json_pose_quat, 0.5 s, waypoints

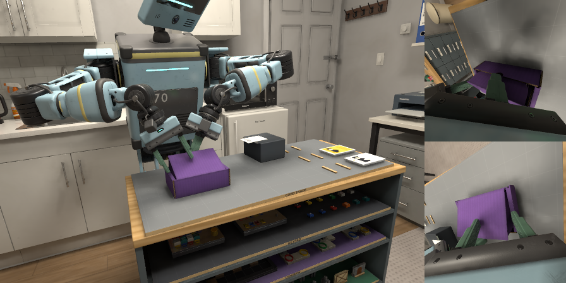R 500 -76 94, 16 38 -91, -1 -92 -39, 68. L 449 -19 89, 18 -54 -82, 35 82 -46, 0. Base. Camera 1167 -228 343, -89 35 -28, 38 92 -5
{"right": {"position": [0.500, -0.076, 0.094], "rotation": [0.196, -0.977, 0.022, -0.080], "gripper": 0.068}, "left": {"position": [0.449, -0.019, 0.089], "rotation": [0.138, 0.145, 0.944, -0.264], "gripper": 0.000}, "base": [0.000, 0.000, 0.000]}

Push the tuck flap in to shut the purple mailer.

{"right": {"position": [0.496, -0.073, 0.084], "rotation": [0.020, -0.997, -0.027, -0.067]}, "left": {"position": [0.426, 0.079, 0.113], "rotation": [0.095, 0.107, 0.983, -0.114], "gripper": 0.024}}
